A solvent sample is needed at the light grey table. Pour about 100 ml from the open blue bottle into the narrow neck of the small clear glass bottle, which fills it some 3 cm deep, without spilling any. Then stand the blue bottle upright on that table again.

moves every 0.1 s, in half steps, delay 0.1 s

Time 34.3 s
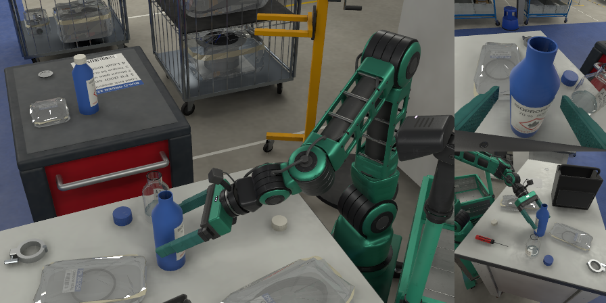C536 R464717471418557509511500599111e593633517

R570440489
R573430490
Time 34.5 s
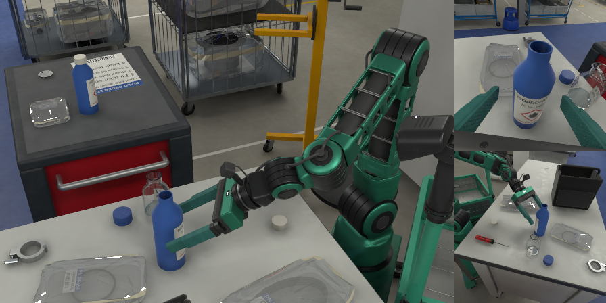C536 R473710470418557509511500599111e602633521

R568426491
R559424492
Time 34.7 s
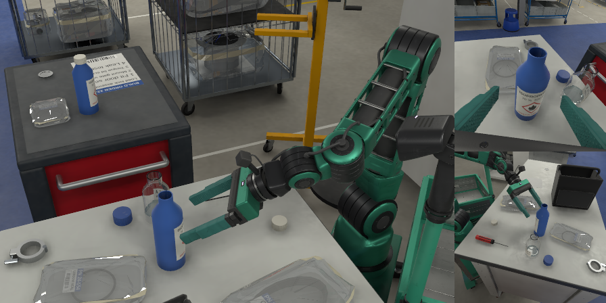C536 R479704469418557509511500599111e606633523

R548430492
R534442494
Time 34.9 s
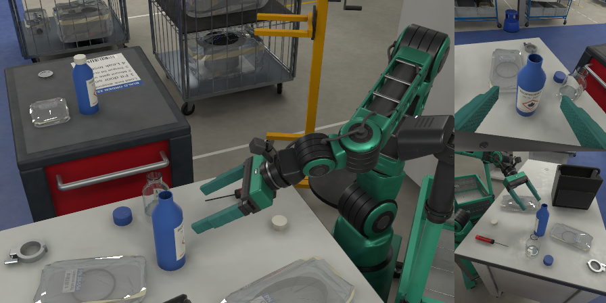C536 R486694468418557509511500599111e614634527

R521462496
R511480498
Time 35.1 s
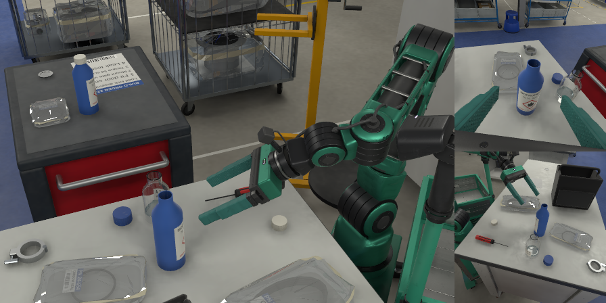C536 R488690468419557509511500599111e616634527

R505490497
hold
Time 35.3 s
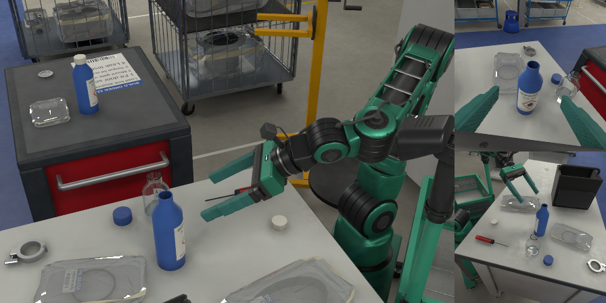C536 R489689468419557509511500599111e616634527

hold
hold
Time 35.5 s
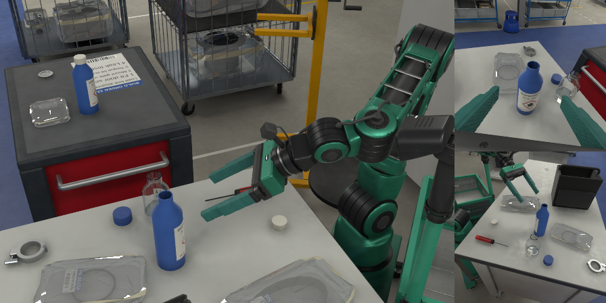C536 R489689468418557509511500599111e616634527

hold
R494512499
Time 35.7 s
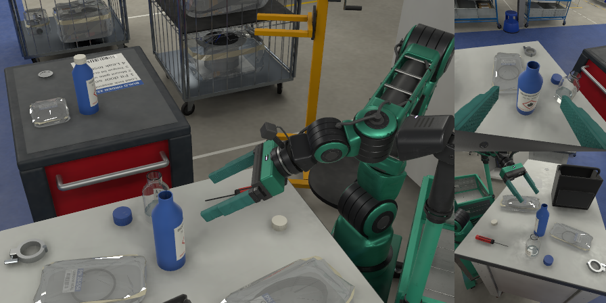C536 R489689468418557509511500599111e616634527

R486526500
R468548502
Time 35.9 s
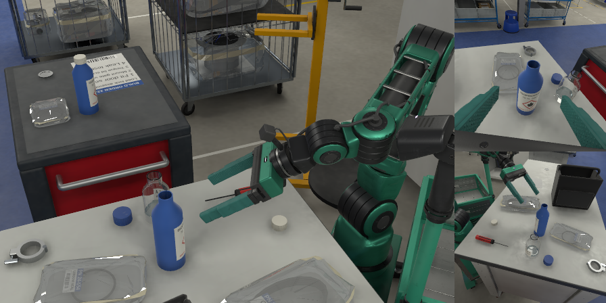C536 R487692468418557509511500599111e615634527

R455566504
R440576507
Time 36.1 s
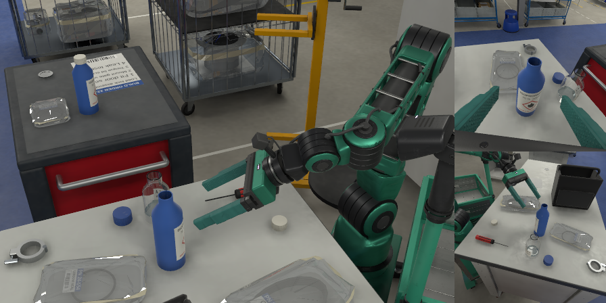C536 R483697469419557509511499599111e613634526

R432578507500500500486
R426570508
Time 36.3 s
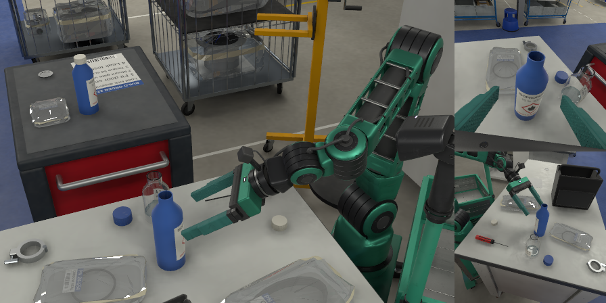C536 R474708470419557510511499599111e603633521

R428560507498500501478
R441546506
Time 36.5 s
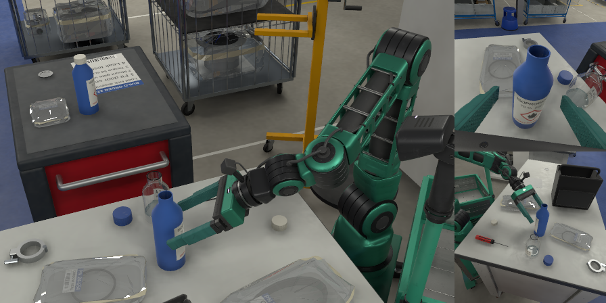C536 R466714471419557510512500599111e596633518

R462528504
R479514502
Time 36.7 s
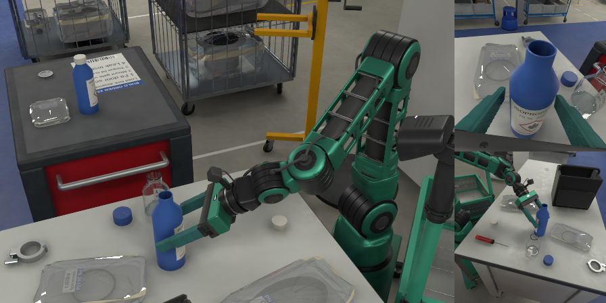C536 R461718471419557509512500599089e591633516

R490506499
hold
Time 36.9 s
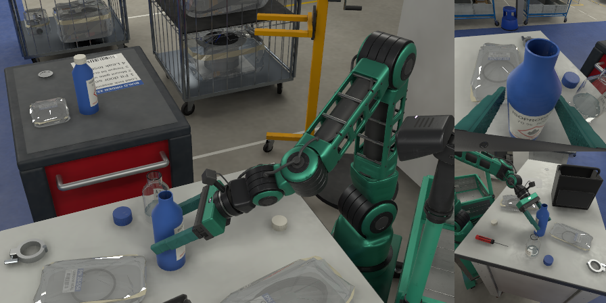C536 R460719471419557509512500599089e590633516

R501498497
R502498499500500500464
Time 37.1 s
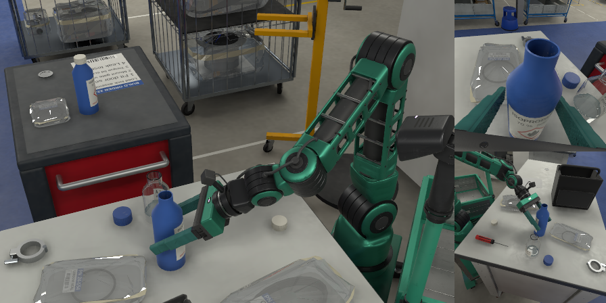C536 R459719471418557509512500599089e590633516

hold
R503498498
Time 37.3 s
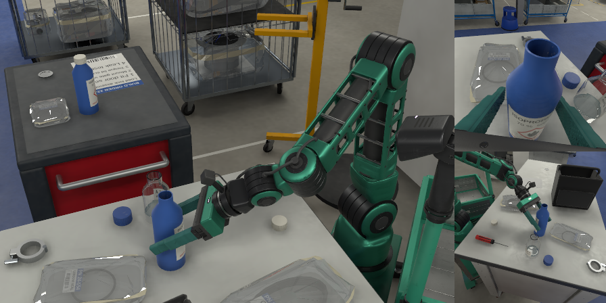C536 R459719471419557509512500599089e590633516

hold
hold
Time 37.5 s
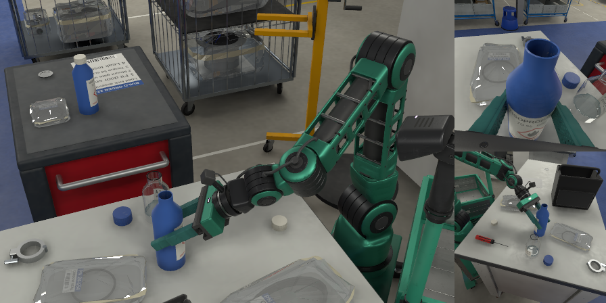C536 R459719471418557509512500599063e590633516

hold
hold
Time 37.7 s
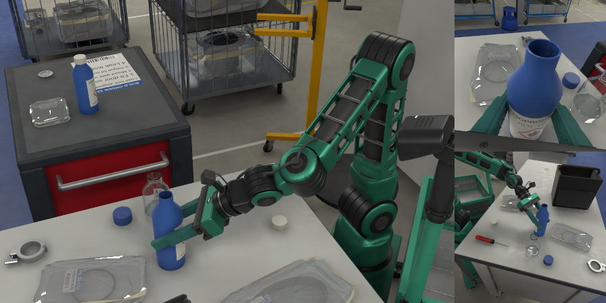C536 R459719471418557509512500599063e590633516

hold
hold
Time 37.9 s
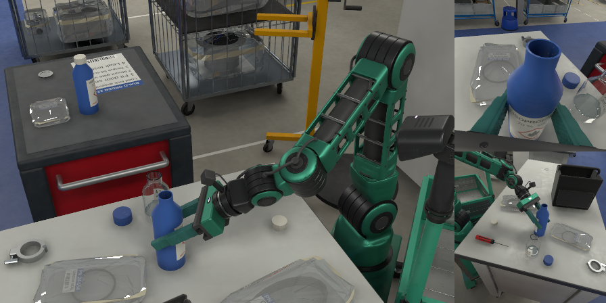C536 R459719471419557509512500599063e590633516

R503490498
R503478498
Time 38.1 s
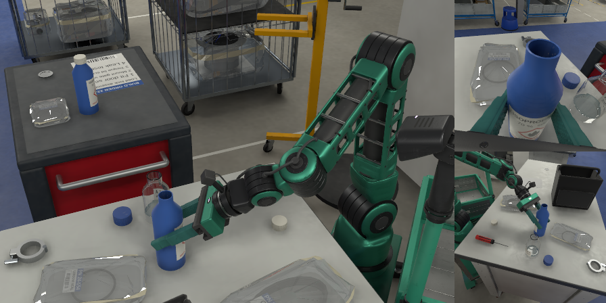C536 R459719471419557509511500599063e590633516

R502452499
R502436499
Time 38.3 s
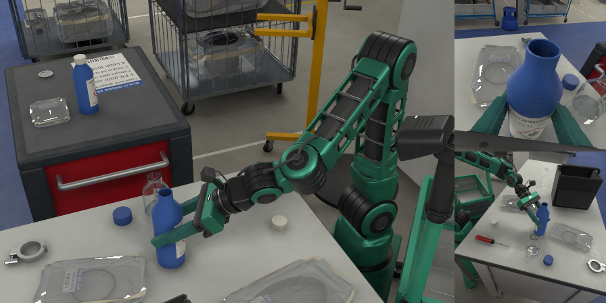C536 R459716471419557509512500599063e591633516

R503438498
R503456498
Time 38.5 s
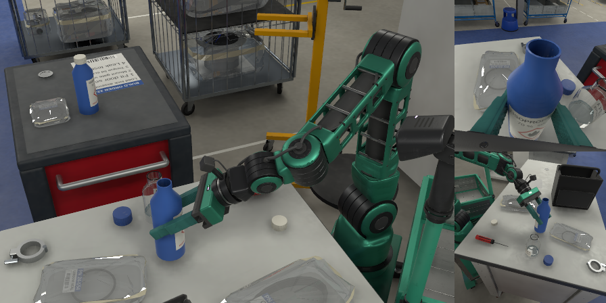C536 R460708471419558509511500599063e594633518

R502478499
hold
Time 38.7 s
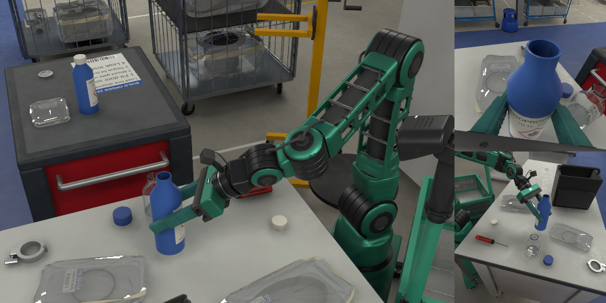C536 R459705471419557509512500599063e595633518

hold
R503496498
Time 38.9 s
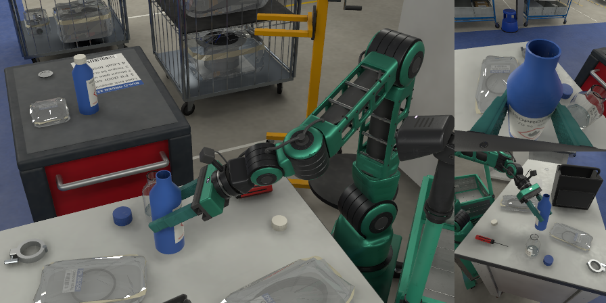C536 R459705471419557509512500599063e595633518

hold
R503494498497500499500
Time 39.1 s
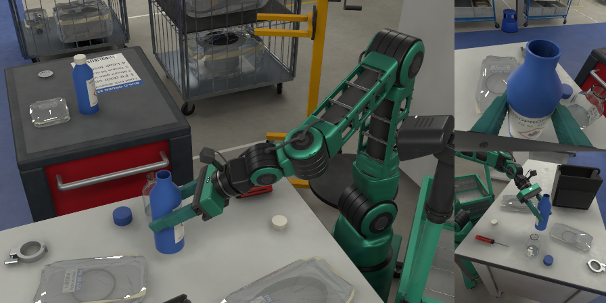C536 R459705471419557509512500599063e595633518

R501492497490502499500
R498488497483504499500
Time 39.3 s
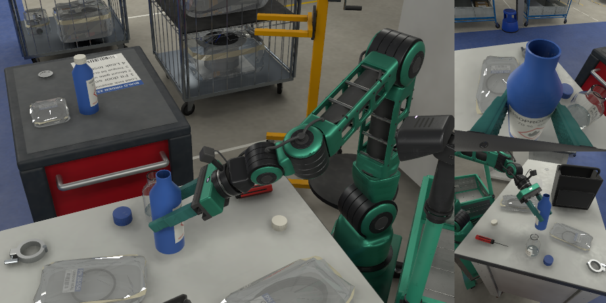C536 R459705471419558508512504599063e596633519

R497484495476506499500
R497482495470508498500
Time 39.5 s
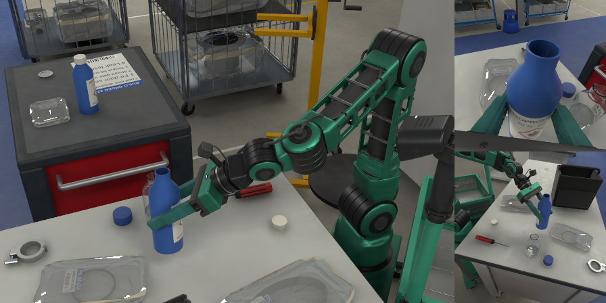C536 R458704471419559505515512598063e597633519

R494484494466508496500
R493488493466508496500
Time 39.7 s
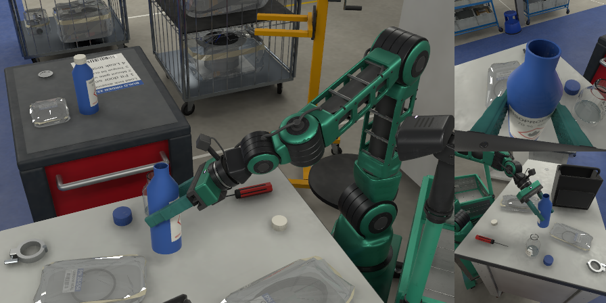C536 R458702470420560500518524595063e599633520

R492490491466506496500
R492492491466506496500
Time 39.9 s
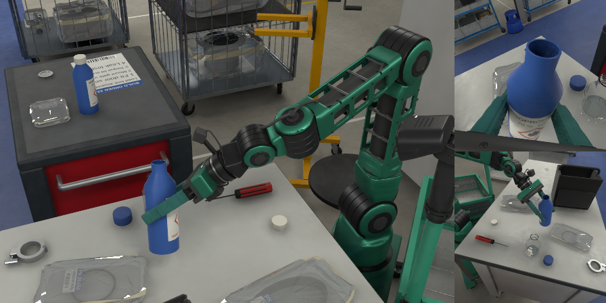C536 R456702470421561494521536591063e600633521

R491494494465508494500
R493496493465508494500
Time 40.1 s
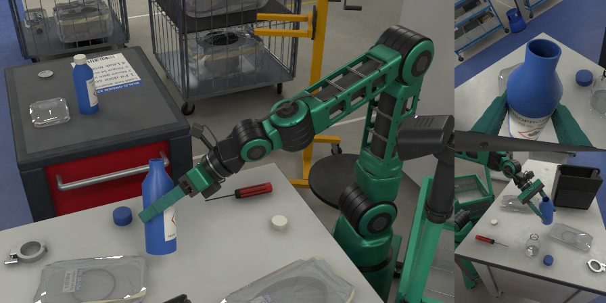C536 R455701469422562488525547585063e601633522

R492500496465506494500
R493502497467506493500
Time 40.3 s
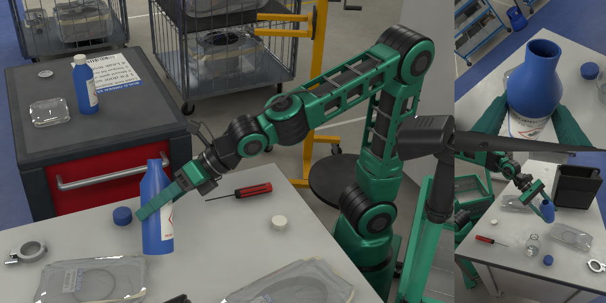C536 R454702469423562482528557577063e601633522

R493502500467506493500
R492504503466504492500
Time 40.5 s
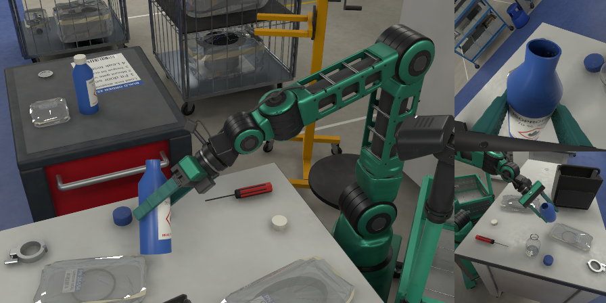C536 R453702468424561476532566569063e601633523

R494506509466504492500
R497506509468504492500
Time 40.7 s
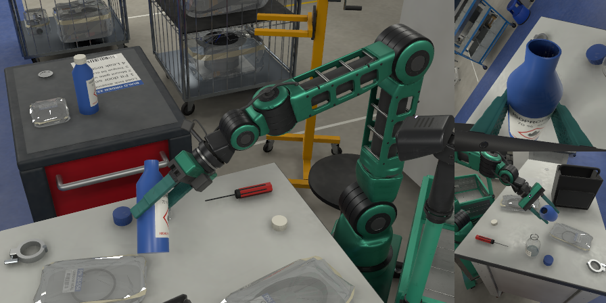C536 R452703469426560470535573559063e601633523

R497506509472504494500
R498506508479502494500
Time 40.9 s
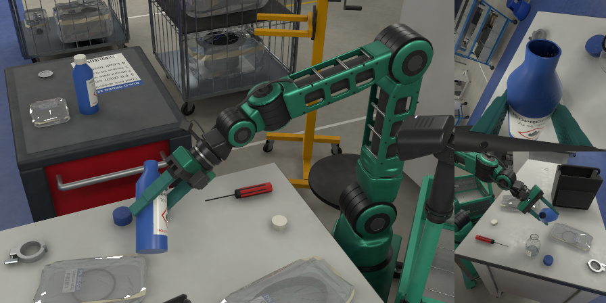C536 R451704471427558465538578551063e600633523

R500504507488502496500
R501500502494500499500
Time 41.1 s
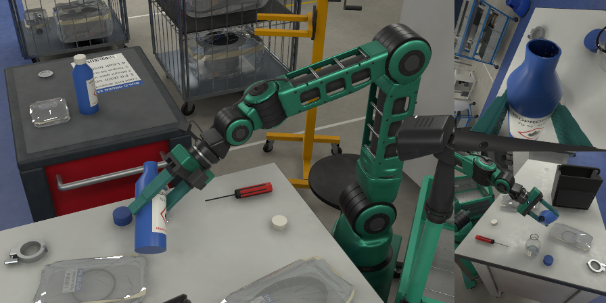C536 R451705471428558462539579547063e600633523

R503498498497500499500
hold
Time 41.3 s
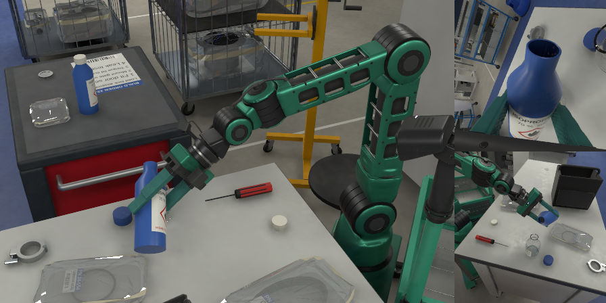C536 R451705472428558462540580546063e599633523

hold
R503498501496500501500
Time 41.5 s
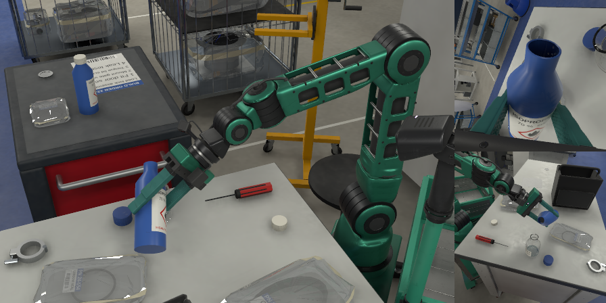C536 R451705472428558462540580545063e599633523

R502500503490500499500
R502502506486500500500
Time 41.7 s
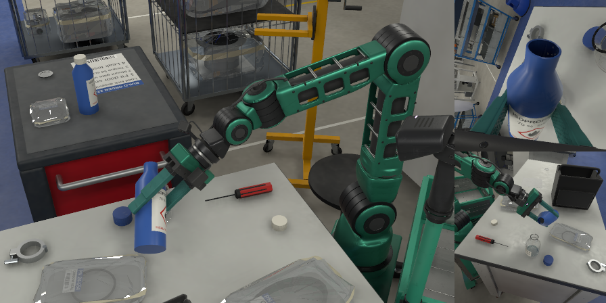C536 R451706472428557460540581543063e599633523

R502504511481500501500
R503504512477500498500
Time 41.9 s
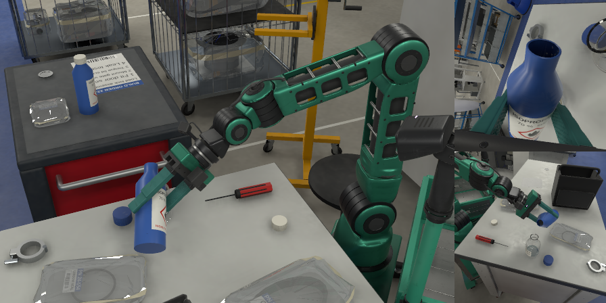C536 R451706473428554456540584537063e599633524

R503504512477500498500
R502502511482500498500
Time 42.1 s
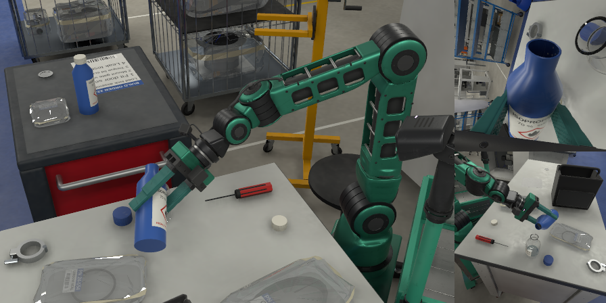C536 R451707475428550452541586530063e597633524

R502502511484500498500
R502498506486500500500
